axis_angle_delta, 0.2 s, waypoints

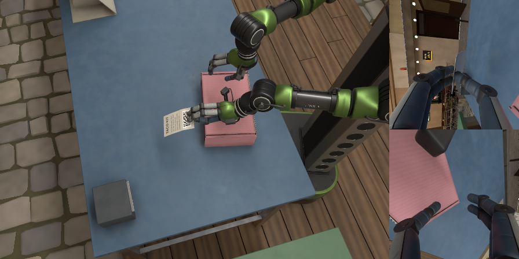R 432 27 168, 53 -7 -84, 84 -11 54, 50, tips 0 -34 146, 12 33 146, -12 33 146. L 518 203 174, 98 12 -17, -17 -2 -98, 0, tips 0 7 144, 12 -6 146, -12 -6 146. Base. Camera 487 684 1105, 2 -43 -90, -100 -5 0

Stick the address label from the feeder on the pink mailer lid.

right position: 0.1 0.1 -0.1; rotation: -0.44 0.89 -0.12 0.2; gripper: 4.9; thumb: 0.0 0.0 0.0; index: 0.0 -0.1 0.0; middle: 0.0 0.0 0.0
left position: 0.1 0.2 -0.1; rotation: -0.27 0.96 -0.06 0.3; thumb: 0.0 -0.6 -0.2; index: 0.0 0.5 -0.3; middle: 0.0 0.5 -0.3
base: -5.4 2.5 -6.7
